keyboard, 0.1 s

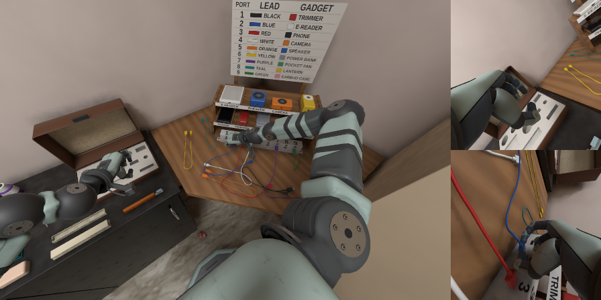R 42 626 541, 6 86 51, -99 -2 16, 5, tips 13 26 90, 22 49 91, 6 38 53, -9 36 47. L -308 437 279, 6 91 41, 24 39 -89, 11, tips 14 -22 91, 14 -56 92, 6 -36 62, -9 -34 55. Base. Head -35 52. Camera 1459, 0 78 62, 100 0 0

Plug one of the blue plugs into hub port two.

R> w1 x5 thumb 1 0 0
